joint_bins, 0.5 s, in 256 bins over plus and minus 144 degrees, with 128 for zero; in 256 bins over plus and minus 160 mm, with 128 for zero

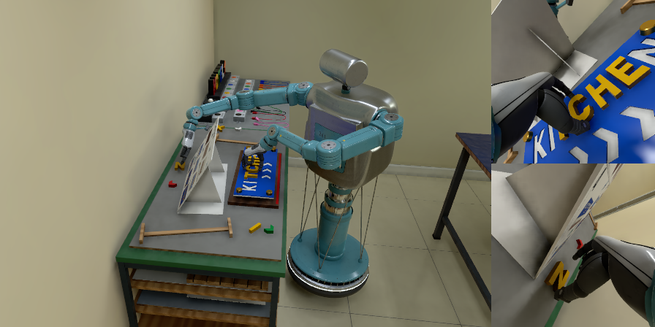R joints 79 53 -69 49 106 -53 -77, 648 -471 887, 28 -21 -94, 59 81 0, 51, tips 15 1 125, 15 91 125, 6 43 75. L joints 88 -7 -92 85 49 -64 54, 447 -187 896, 0 0 -100, -70 71 0, 39, tips 16 -10 124, 16 -82 125, 6 -45 63. Torso joints 267. Base. Camera 1443 996 1820, -54 -67 -50, -79 62 2

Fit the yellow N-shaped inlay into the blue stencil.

128 128 128 128 128 128 128 135 128 128 128 128 128 128 128 128 128 129 128 129 129 129 127 128 116 127 130 128 128 125 128 128 129 136 128 128 128 128
